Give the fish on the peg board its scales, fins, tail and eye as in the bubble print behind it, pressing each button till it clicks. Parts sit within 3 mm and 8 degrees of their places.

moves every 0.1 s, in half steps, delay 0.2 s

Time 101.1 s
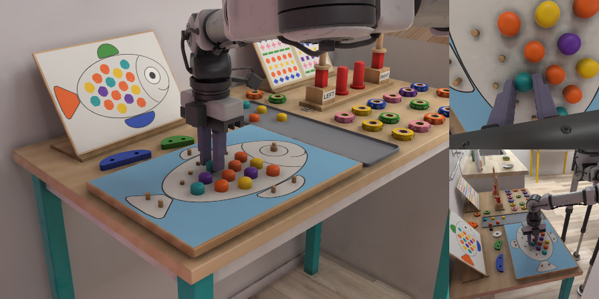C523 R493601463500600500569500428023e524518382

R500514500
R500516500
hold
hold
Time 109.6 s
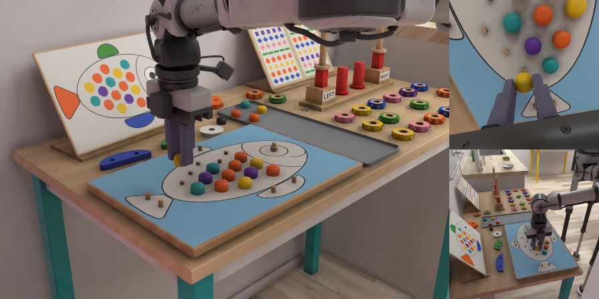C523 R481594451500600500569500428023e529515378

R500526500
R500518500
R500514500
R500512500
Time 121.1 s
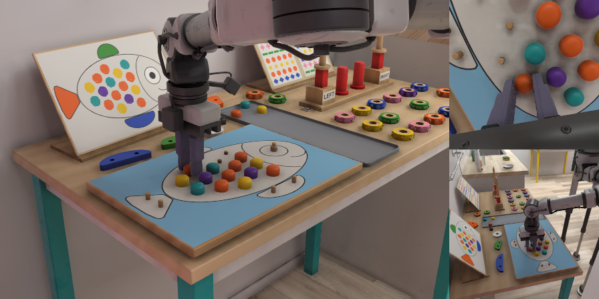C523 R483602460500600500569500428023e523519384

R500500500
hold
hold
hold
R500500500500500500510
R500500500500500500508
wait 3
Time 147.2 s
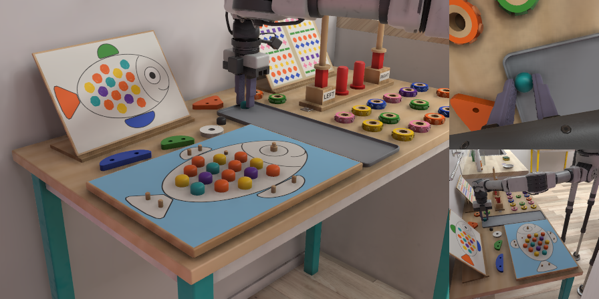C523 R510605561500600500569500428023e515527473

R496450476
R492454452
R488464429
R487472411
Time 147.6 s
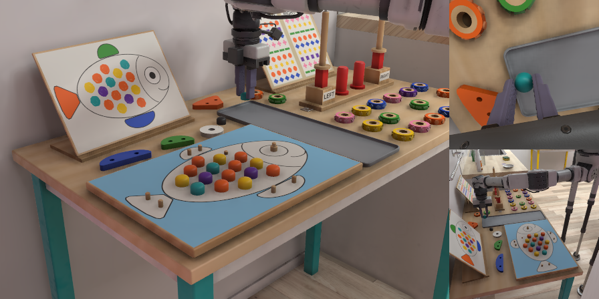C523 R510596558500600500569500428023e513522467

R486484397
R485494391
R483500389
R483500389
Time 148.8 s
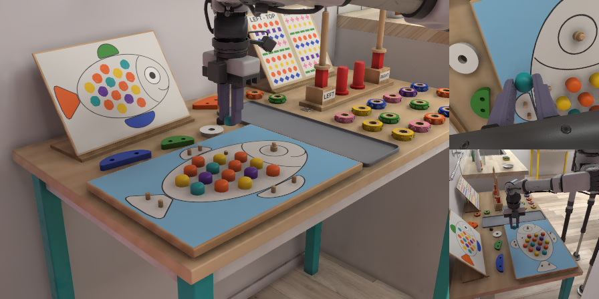C523 R500591491500600500569501428023e515512403

R496502474
hold
hold
hold
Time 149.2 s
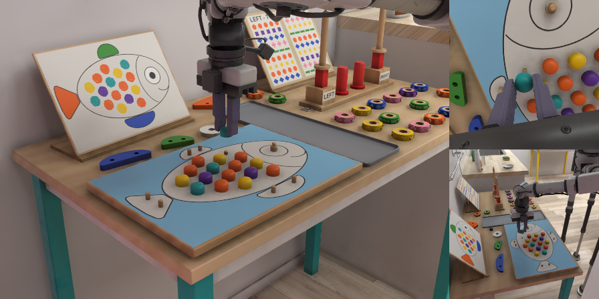C523 R499592482500600500569500428023e517511397

R498520500
R498538500
R500538500
R500526500
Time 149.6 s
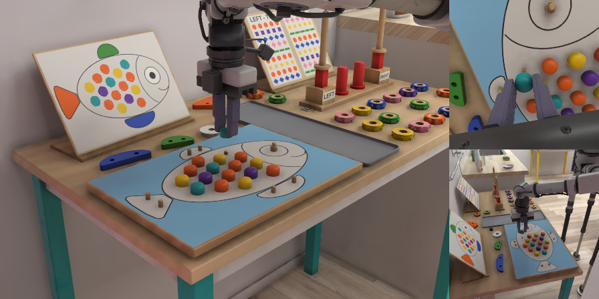C523 R499595482500600500569500428023e516513397

R500518500
R500514500
R500510500
R500508500
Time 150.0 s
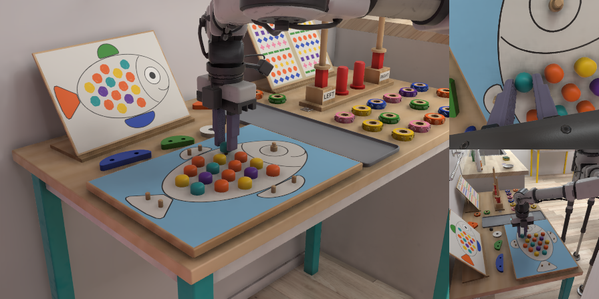C523 R499600482500600500569500428023e516516398

R500506500
hold
hold
R500500500
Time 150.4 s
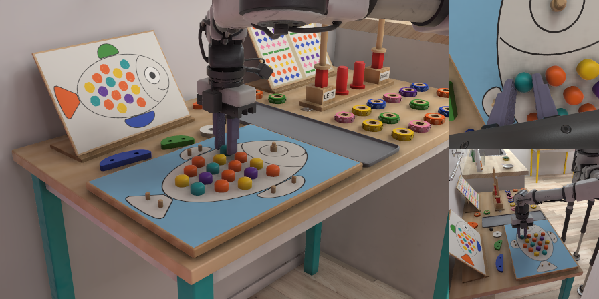C523 R499601482500600500569500428023e515516398

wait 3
R500500500500500500510
R500500500500500500508
hold
hold
R500496500
R500484500
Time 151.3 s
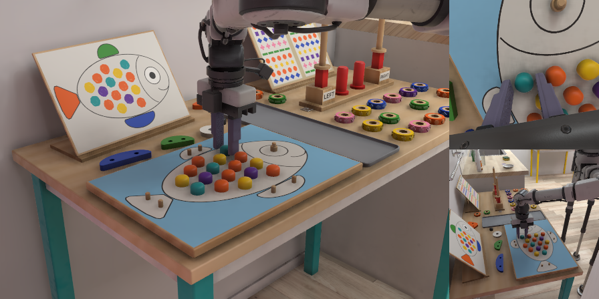C523 R499601482500600500569500428031e516516398

R496478504
R484486519
R478498526
R485508517
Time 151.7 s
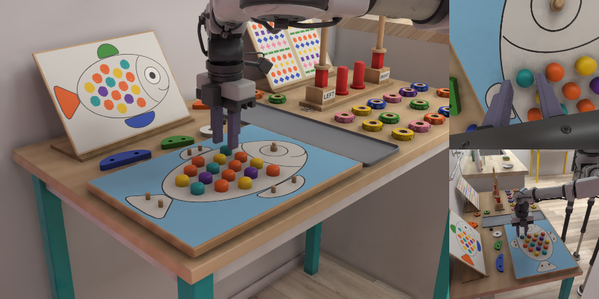C523 R497598484500600500569500428031e515515399

R496514504
R500516500
R500522500
R500526500
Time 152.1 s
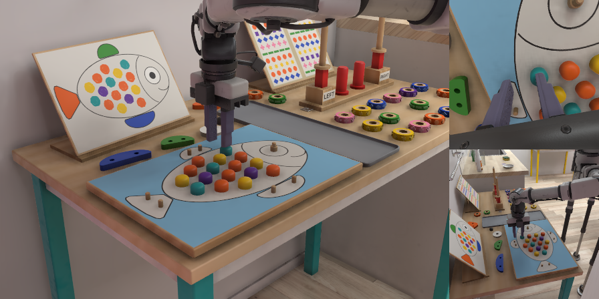C523 R496599486500600500569500428031e514516402

R500530500
hold
hold
R500506500502500500516
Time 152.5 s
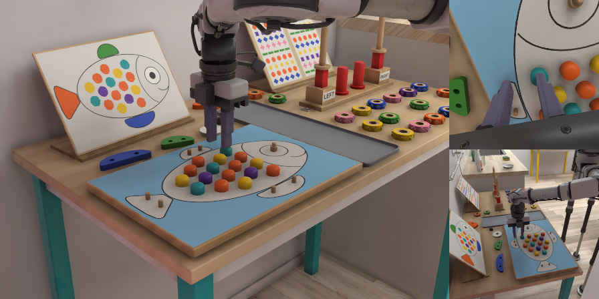C523 R496599486500600499569499428031e514516403

R500482500502498500500
R494466504502484502500
R491460507502466502500
R485474511502448502500
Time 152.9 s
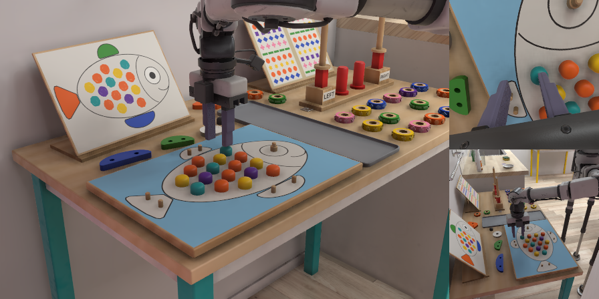C523 R495596486501600499572499431047e514514402

R481486516500436500500
R479494518500428500500
R479498518500424500500
R477500518500422500500
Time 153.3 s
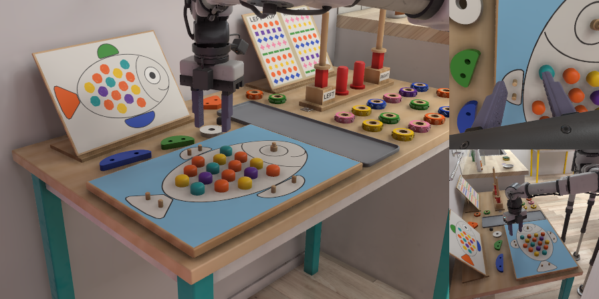C523 R492592489500600500595499469047e514511405

R478500520500422502500
R478500520500422502500
R479500518502422500500
R479500518502420500500
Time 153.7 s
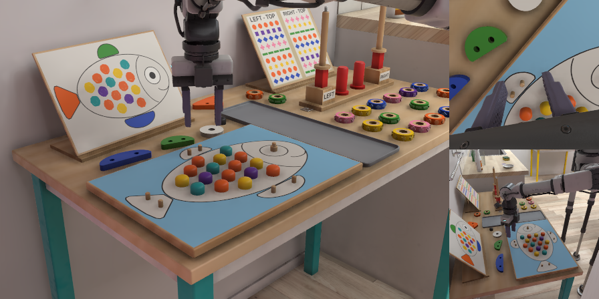C523 R487592494500600500596500527047e512510411

R477500518500420500500
R477502518500422500500
R479502518500422500500
R480500520500422500500
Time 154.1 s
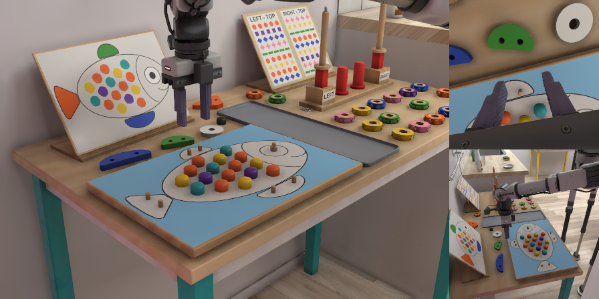C523 R482592497500600500565500576047e511509416

R478500520500422502500
R477500518500422502500
R479500518500422500500
R481504516500428500500
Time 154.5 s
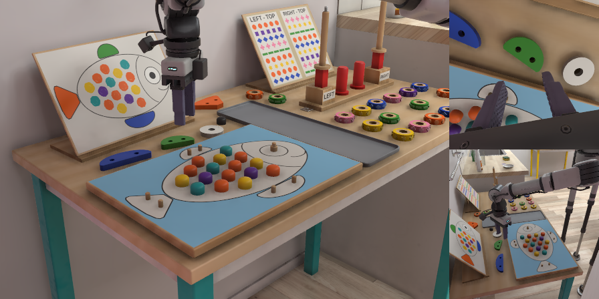C523 R477592501500600500512500599047e510508422

R481512514500436500500
R487522513500450500500
R491528509500466500500
R494518504500482502500
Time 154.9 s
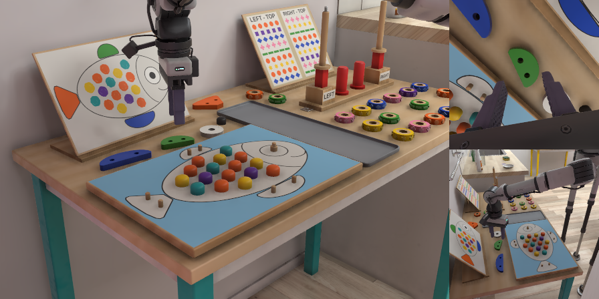C523 R474594505501600500465500594047e510509427

hold
hold
R500524500
R500544500
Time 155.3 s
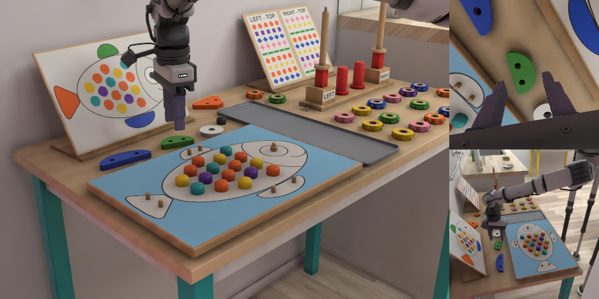C523 R473597505500600500458500591047e509510428

R500546502
R502534500
R502522500
R500512500
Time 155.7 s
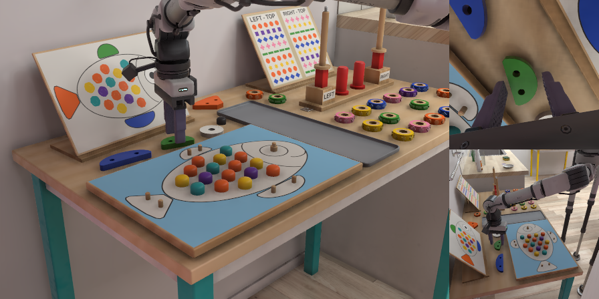C523 R473605505500600500458500591047e508514429

hold
R500502500
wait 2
R500500500500500500460
R500498500500500500460
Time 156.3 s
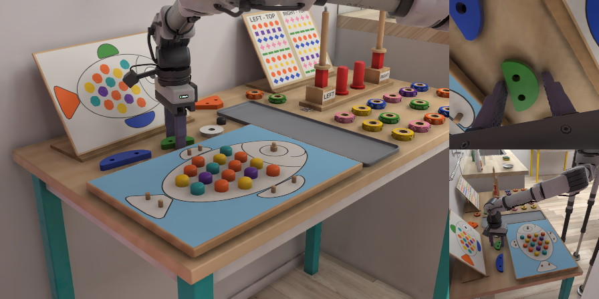C523 R473607505500600500458500591047e508515429

R500498500500500500460
hold
R500500500500500500460
R500500500500500500490
R500498500500500500490
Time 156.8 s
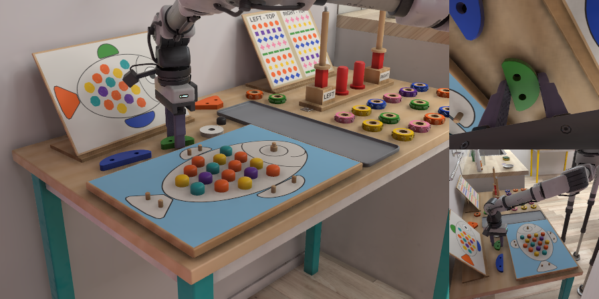C523 R473607505500600500458500591036e508515429

R500480500500500500490
R502458496500498500500
R512446477500488500500
R522444454500474498500
R533454431500462498500
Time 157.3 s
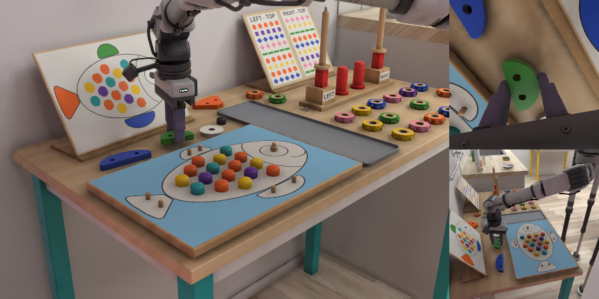C523 R473601505499600500457500590036e509510427

R540468421500458498500e528460420
R535484431500464500500e522488424
R524498452500472500500
R514504475500484498500
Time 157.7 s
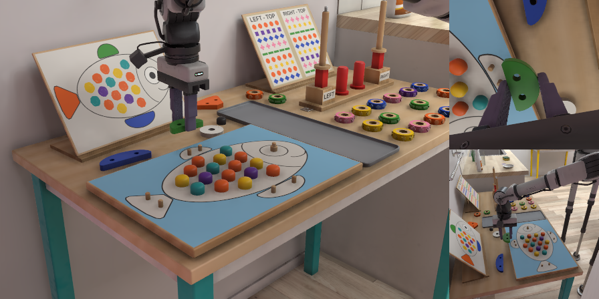C523 R481592490500600500434500575036e514502411

hold
hold
hold
R500516502
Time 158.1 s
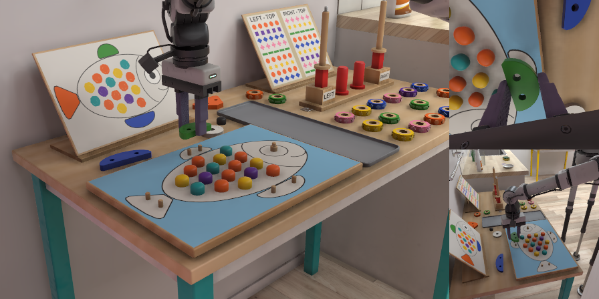C523 R483592485500600500427500568036e515502408

R500532502
R500534502
R500528500
R500522500
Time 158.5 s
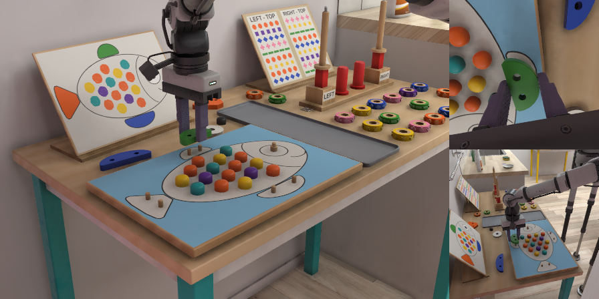C523 R483597485501600500427501568036e514504409

R502518500
R500514500
R500512500
R500510500
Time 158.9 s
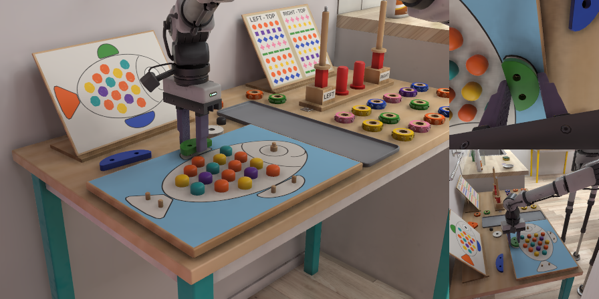C523 R483601485500600500427500568036e514506409

R500506500
R500504500
hold
hold
R500500500
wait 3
R500500500500500500510
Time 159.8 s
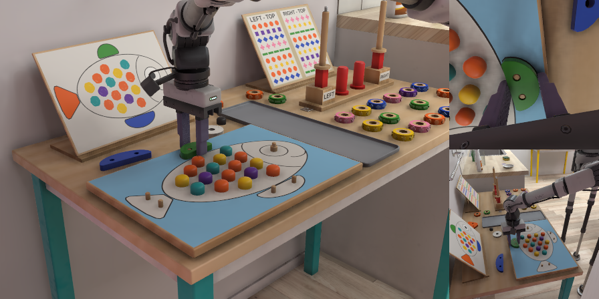C523 R483603485500600500427500568036e513507409

R500500500500500500509
hold
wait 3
R500492500
R500472500
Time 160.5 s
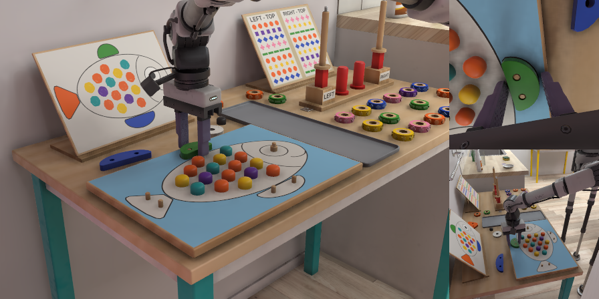C523 R483603485500600500427500568045e513507409

R490456501
R468456499500506500500
R440466499500510500500
R414478499500514500500
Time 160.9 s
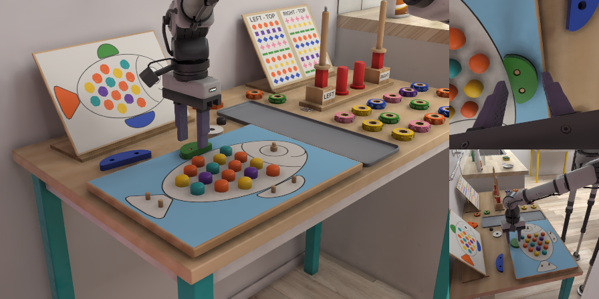C523 R482596485500600500427500569045e514504409

R400490500500516500500
R400502498500518500500
R410514499500516502500
R430526500498512502500
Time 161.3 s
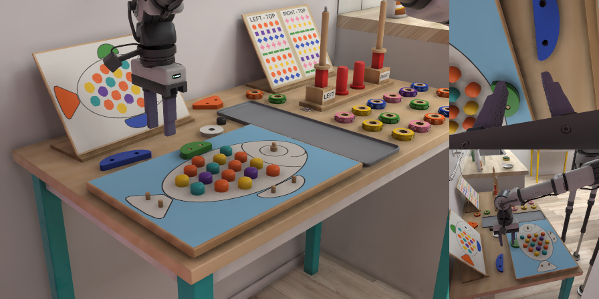C523 R463592485501600500435500576045e511510415

R452528500498508502500
R478518500
R494504498
hold
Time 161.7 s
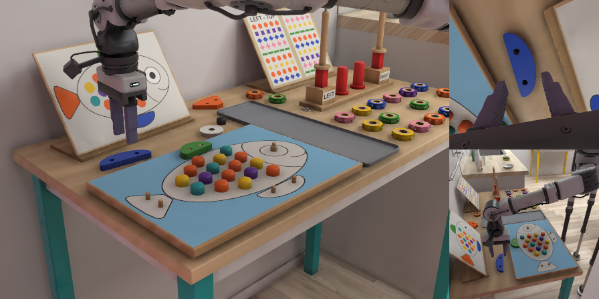C523 R450597485500600500442500581045e509516421

R500500500
R500510500
R502530496500496500500
R502544496500494500500
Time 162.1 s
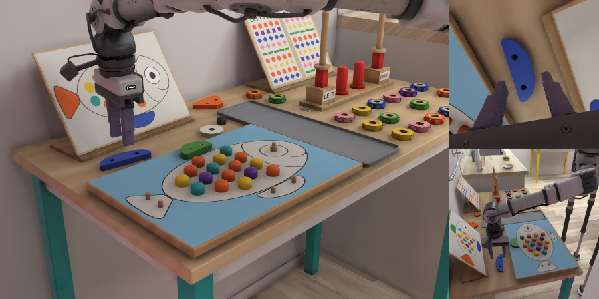C523 R450597485500600500442500581045e509516421

R500542496
R500530498
R500518500
R500510502
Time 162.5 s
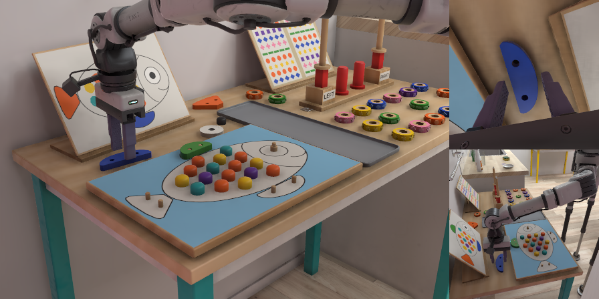C523 R450605484500600500439500580045e508520421

hold
hold
hold
R500500500500500500460
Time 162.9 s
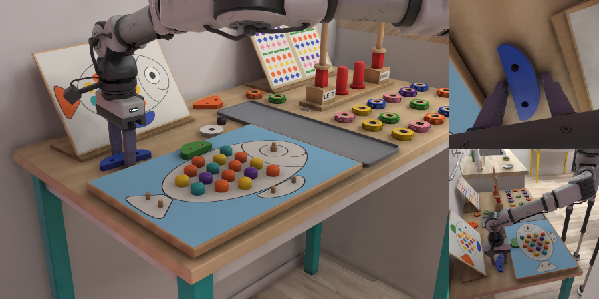C523 R450607484500600500439500580045e508521421

R500500500500500500460
R500500500500500500460
R500500500500500500460
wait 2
R500492500
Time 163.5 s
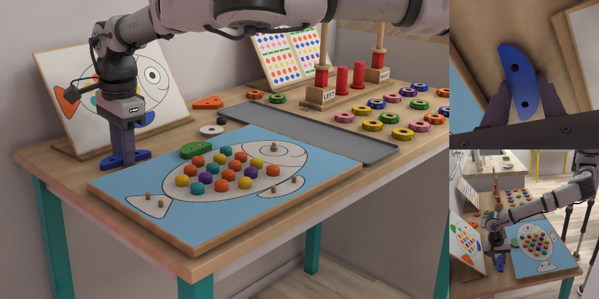C523 R450607484500600500439500580034e508521421

R500472500
R506452498500506500500
R519444490500522498500
R535446481500542498500
R550456474500560500500
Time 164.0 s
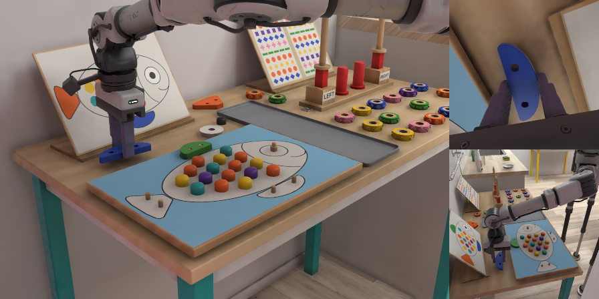C523 R451600484500600500443500582034e509516418

R562470469500572500500
R568484466500578498500
R571494464500582498500
R571498464500584498500
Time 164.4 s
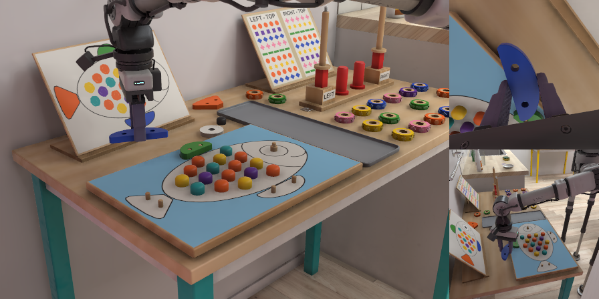C523 R462592478499600500486500599034e514509406

R571500464500584498500
R573500464500584498500
R573500464500586498500
R571498464500586498500e532504445
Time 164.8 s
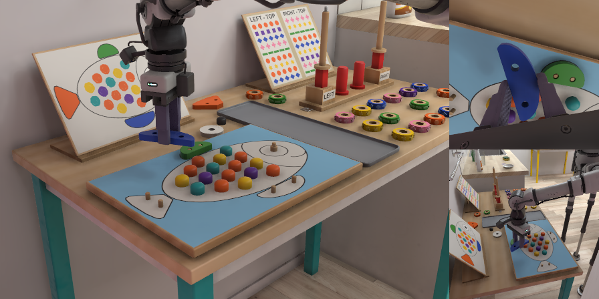C523 R478591470500600500546500589034e520507393

R571498464500584500500
R571500464500584500500
R572500466500584500500
R572500466498584498500
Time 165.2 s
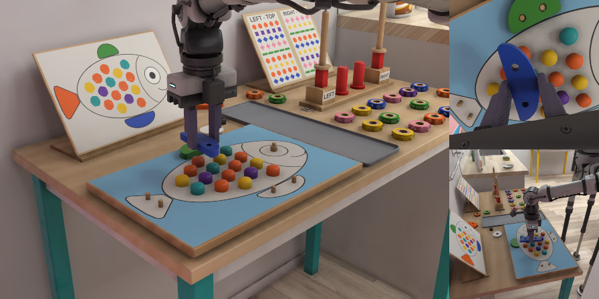C523 R493591462499600500590500544034e528507381

R571500464498584498500
R571500464500584498500
R570500466500582500500
R564500469500576500500
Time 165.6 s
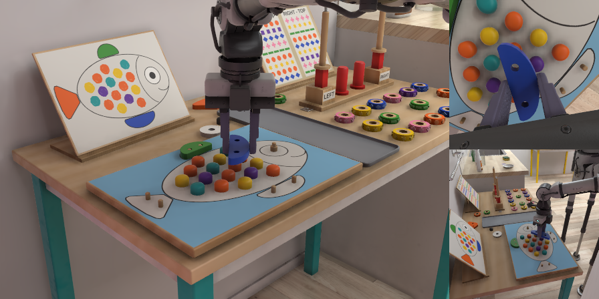C523 R509591455500600500598500482034e537507372

R554502474500564500500
R540504479500548498500
R527504486500532498500
R513502493500516500500
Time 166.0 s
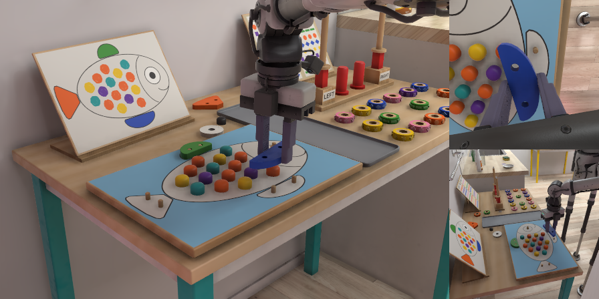C523 R522591449500600500576500435034e545506365

R504502500
hold
hold
R500518498500498500500
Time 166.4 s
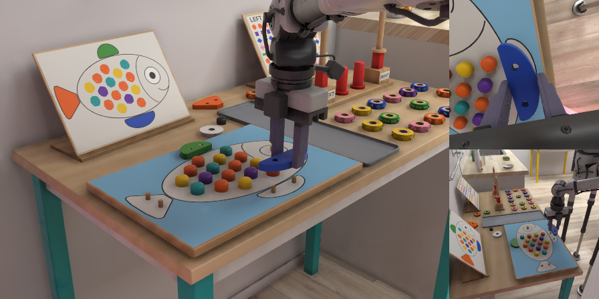C523 R524592447500600500569500428034e546506364

R500536496
R498538498500498500500
R498530500
R500522500
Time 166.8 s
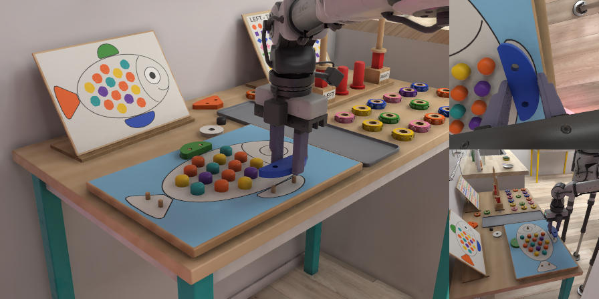C523 R524597447500600500570500428034e544510364

R500516500
R500514500
R500518500
R500514502
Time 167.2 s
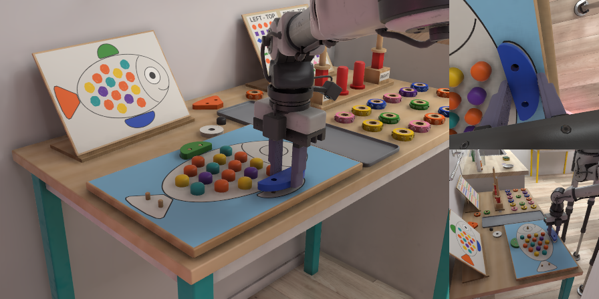C523 R524601447500600500570500428034e543512365

R500506500
hold
hold
R500500500
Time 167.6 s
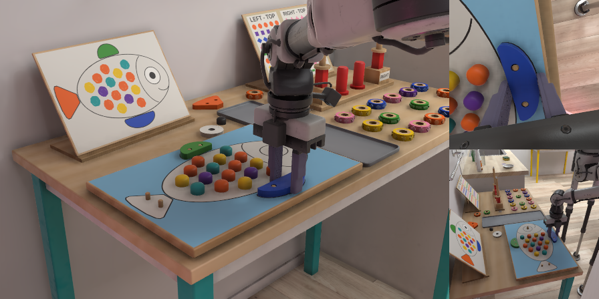C523 R524603447500600500570500429034e542513365

hold
hold
hold
R500500500500500500534
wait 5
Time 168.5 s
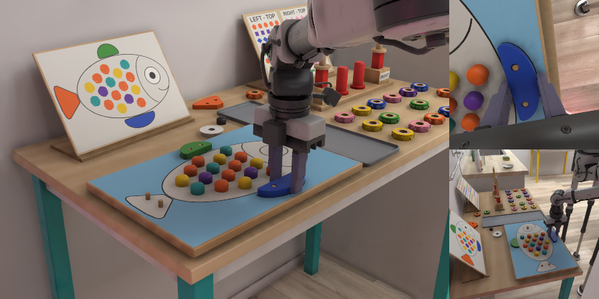C523 R524603447500600500570500429046e542513365

hold
hold
R500492500
R500472500
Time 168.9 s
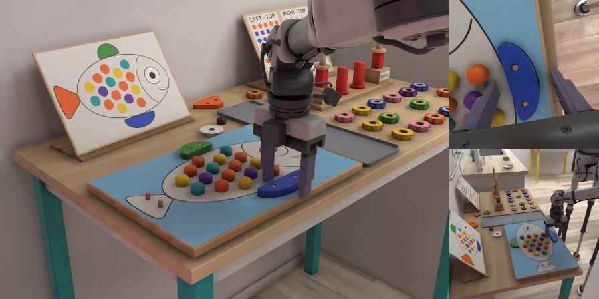C523 R524603447500600500570500429068e543513365

R499456508
R494456527
R488464549500498500500
R480472574500496500500
